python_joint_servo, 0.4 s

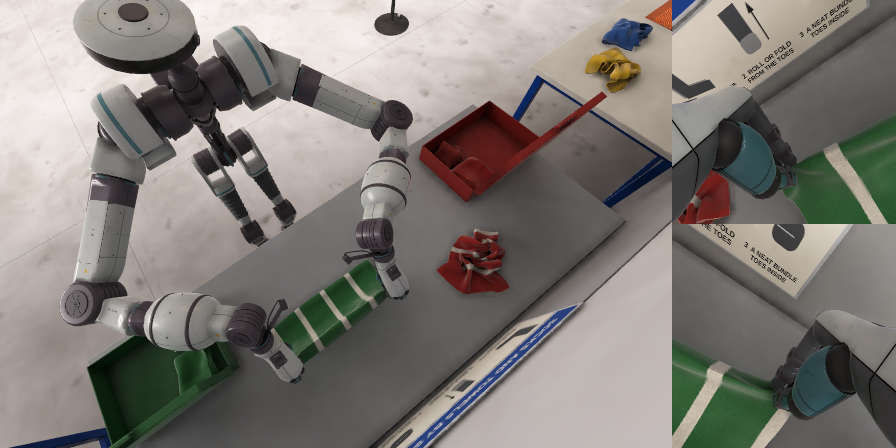R joints 84 46 -69 100 43 -71 54, 802 -195 953, -1 0 -100, 100 0 -1, 0, tips 21 44 154, 30 62 155, 7 63 154. L joints 80 42 -64 100 40 -75 53, 802 171 953, -1 1 -100, -100 -1 1, 0, tips 21 -41 154, 30 -61 154, 7 -62 155. Torso joints 499. Base. Camera 942 -53 1988, -38 20 -90, 58 81 -7
right.servo_j([1.459, 0.800, -1.206, 1.740, 0.757, -1.236, 0.941])
right.gripper.move(0.000)
right.move_thumb(0.021, 0.044, 0.154)
right.move_index(0.030, 0.062, 0.155)
right.move_middle(0.007, 0.063, 0.154)
left.servo_j([1.392, 0.736, -1.111, 1.737, 0.696, -1.310, 0.921])
left.gripper.move(0.000)
left.move_thumb(0.021, -0.041, 0.154)
left.move_index(0.030, -0.061, 0.154)
left.move_middle(0.007, -0.062, 0.155)
torso.move(0.499)
base.move(0.000, 0.000, 0.000)

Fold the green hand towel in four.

right.servo_j([1.462, 0.746, -1.230, 1.611, 0.747, -1.162, 0.902])
right.move_thumb(0.025, 0.078, 0.140)
right.move_index(0.028, 0.040, 0.145)
right.move_middle(0.007, 0.053, 0.149)
left.servo_j([1.399, 0.685, -1.134, 1.608, 0.685, -1.234, 0.882])
left.move_thumb(0.025, -0.076, 0.140)
left.move_index(0.028, -0.040, 0.145)
left.move_middle(0.007, -0.051, 0.149)
